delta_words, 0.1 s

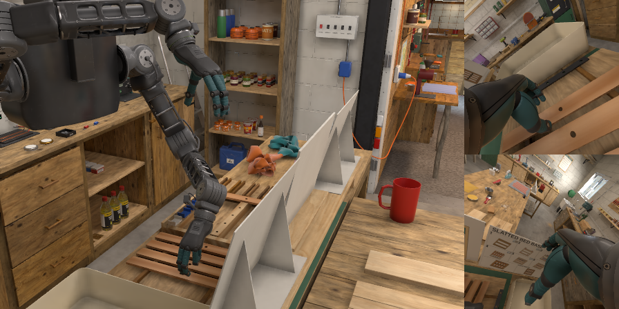R -55 276 1044, 0 100 0, 76 0 -65, 96, tips 15 -12 123, 21 106 124, 4 106 125, -13 107 122. L -110 793 1165, -2 100 -3, 39 4 92, 43, tips 15 -18 125, 24 -76 125, 6 -76 126, -10 -40 66. Base. Camera 866, 1 35 93, 100 -2 0

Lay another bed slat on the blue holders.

R right 0 L down 9 tipaway 0 close 1t500500500i500500500m500500500r500500499 B500500500
